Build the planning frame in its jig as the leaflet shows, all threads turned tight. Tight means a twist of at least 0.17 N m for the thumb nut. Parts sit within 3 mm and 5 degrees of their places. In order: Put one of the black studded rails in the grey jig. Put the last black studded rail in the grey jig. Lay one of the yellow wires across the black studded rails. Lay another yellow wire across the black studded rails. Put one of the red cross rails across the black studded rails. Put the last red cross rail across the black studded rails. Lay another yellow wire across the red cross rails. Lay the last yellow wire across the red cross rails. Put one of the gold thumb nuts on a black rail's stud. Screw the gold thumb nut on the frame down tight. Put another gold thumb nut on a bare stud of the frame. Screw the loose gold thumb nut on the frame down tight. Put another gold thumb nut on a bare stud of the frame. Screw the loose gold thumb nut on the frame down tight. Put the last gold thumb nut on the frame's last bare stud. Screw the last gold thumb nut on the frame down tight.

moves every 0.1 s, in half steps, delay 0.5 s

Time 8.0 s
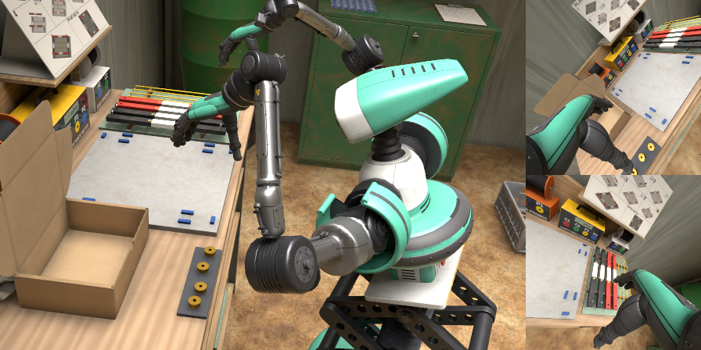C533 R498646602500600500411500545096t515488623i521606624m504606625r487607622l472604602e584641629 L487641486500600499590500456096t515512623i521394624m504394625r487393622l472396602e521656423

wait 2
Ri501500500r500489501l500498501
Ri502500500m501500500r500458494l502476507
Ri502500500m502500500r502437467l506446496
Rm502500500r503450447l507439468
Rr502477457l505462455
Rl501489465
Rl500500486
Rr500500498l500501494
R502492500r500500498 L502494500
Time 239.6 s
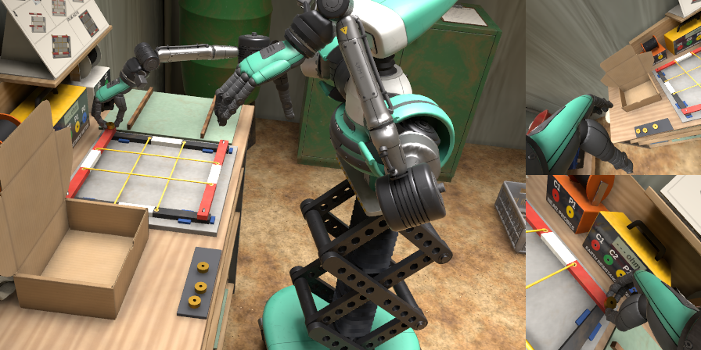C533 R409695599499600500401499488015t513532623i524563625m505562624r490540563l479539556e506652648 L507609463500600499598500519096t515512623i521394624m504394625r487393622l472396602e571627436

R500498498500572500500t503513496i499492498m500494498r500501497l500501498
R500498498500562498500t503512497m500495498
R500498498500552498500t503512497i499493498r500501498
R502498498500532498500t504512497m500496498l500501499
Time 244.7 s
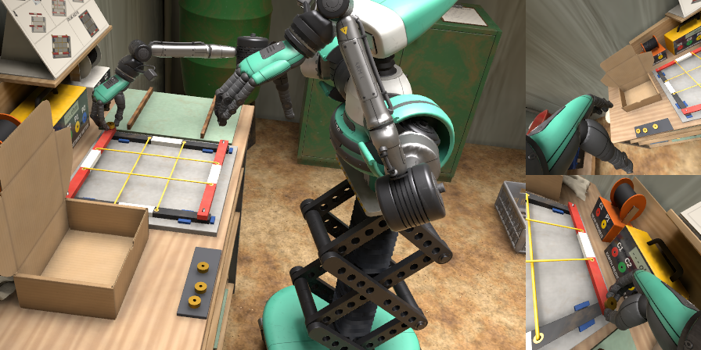C533 R409695599499600501415500448016t514531624i524561626m506563626r490540565l479539559e506652647 L507609463500600499598500519096t515512623i521394624m504394625r487393622l472396602e571627436

R502496498500600500500t503513496m500493497l500500498
R502496498500590500500t503512496i499493497r500501498l500501498
R502498498500574498500i499494498m500494498r500501498e483478403
R502498498500562498500t502512497l500501499
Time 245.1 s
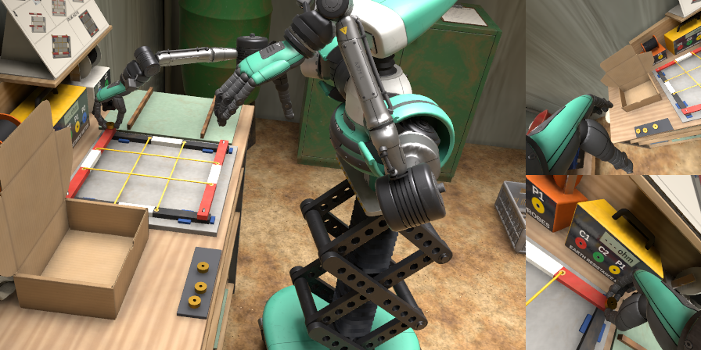C533 R409695599499600500401499515016t514531624i524562625m506563625r491540561l479540555e505652644 L507609463500600499598500519096t515512623i521394624m504394625r487393622l472396602e571627436

R502496498500552498500t503514496i498493498m500493498r500501499
R504496498502530498500m500493497l500501499
Rt503513496r500502499
R502498500500500500500i499493498
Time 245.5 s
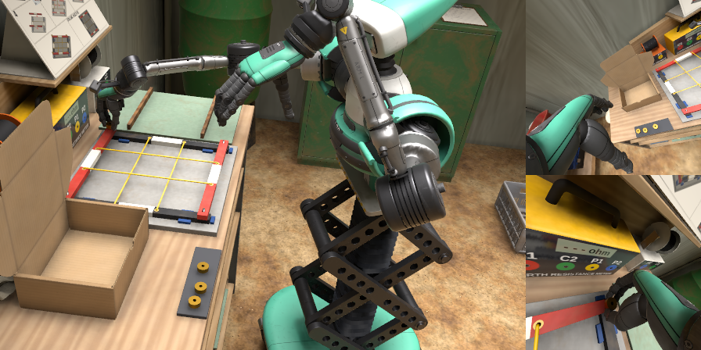C533 R409695599498600499435499576016t514530624i524561625m506562625r490540558l479540552e499651626 L507609463500600499598500519096t515512623i521394624m504394625r487393622l472396602e571627436

hold
hold
R502498500t502512497i498494498m500494498
Rt502511497m500495498
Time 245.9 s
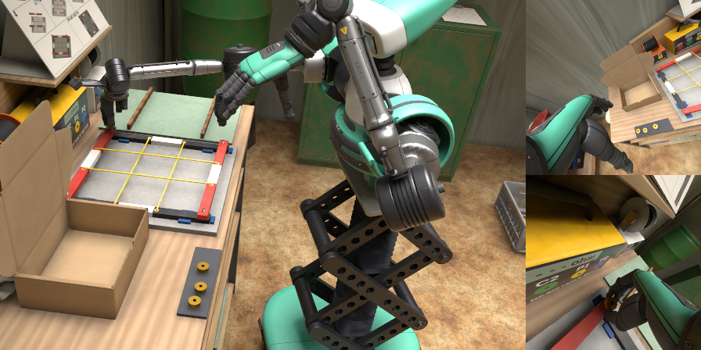C533 R409695599499600500466500594016t514531624i524561625m506563625r490541557l478541551e498647607 L507609463500600499598500519096t515512623i521394624m504394625r487393622l472396602e571627436

Rt501505499i499497499m500498499
R502498500500498500500t500500499i501500500m500500499
R502498500500494500500t500499500i501501500m500501500
R502498500500492500500t500498500i500502500m500501500
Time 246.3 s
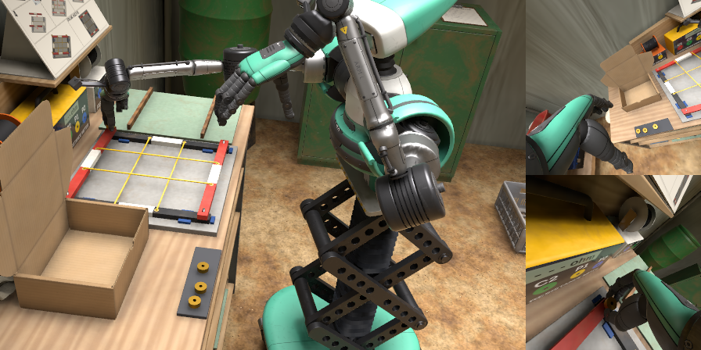C533 R409695599499600500466500594016t515530624i524561625m506562625r490543556l478542551e498647607 L507609463500600499598500519096t515512623i521394624m504394625r487393622l472396602e571627436

R500498500500482500500t500498500i500502500m500502500
R500500500500470500500t500496500i500504500m500504500
R500500502500446500500t500497500i499506500m500505500r500498504l500499504
R502500502500422500500i499505500r500499504l500499503e516510613
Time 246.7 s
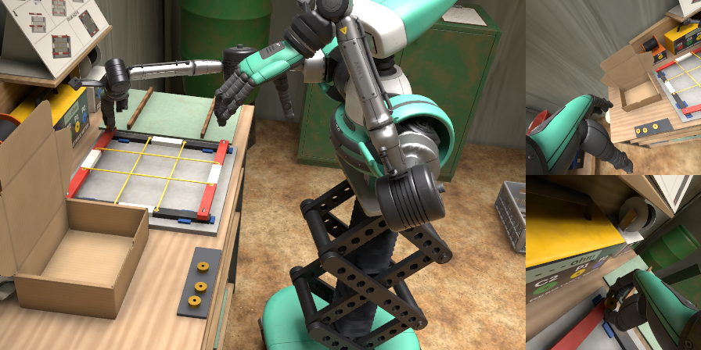C533 R409695599499600500466500594018t515530624i524562626m506563625r490543556l478542551e498647608 L507609463500600499598500519096t515512623i521394624m504394625r487393622l472396602e571627436

R502500502500404500500m500502500r500498507l501498505
R502500502500394498500l500500503
R502500502498390498500r499500504l500500503
R500498500498392500500t500499501r500500502l500500503e529502566
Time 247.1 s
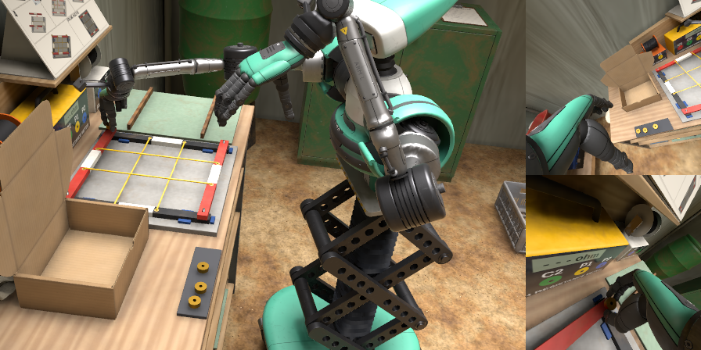C533 R409695599499600500453499588024t515527624i525565626m506566625r490543556l478542551e498649616 L507609463500600499598500519096t515512623i521394624m504394625r487393622l472396602e571627436

R500498500498398500500r500500502l500500502
R498498502498404500500
R498498504498408500500r500500501l500499501
R498498502498414502500
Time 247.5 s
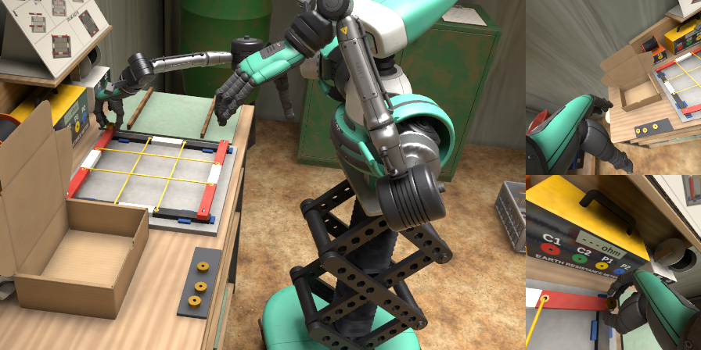C533 R409695599499600501408499540030t515525624i524570626m506570625r490540563l479540556e502651639 L507609463500600499598500519096t515512623i521394624m504394625r487393622l472396602e571627436

R498500500500420500500l501499501
R498500500500424500500
R500498498500446500500
R502500498500476502500
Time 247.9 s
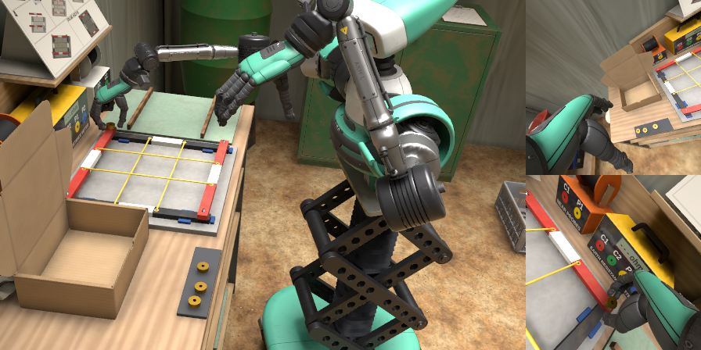C533 R409695599500600501406500465031t514524625i524570626m506570625r490540565l478540558e506652648 L507609463500600499598500519096t515512623i521394624m504394625r487393622l472396602e571627436

hold
hold
R500498502
hold
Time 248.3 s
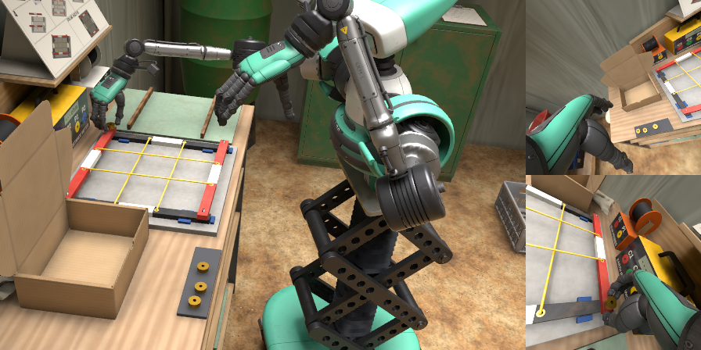C533 R409695599500600500444500417031t514524625i524570626m506570625r490540566l479539560e502652638 L507609463500600499598500519096t515512623i521394624m504394625r487393622l472396602e571627436

hold
R500498500
hold
R500498500
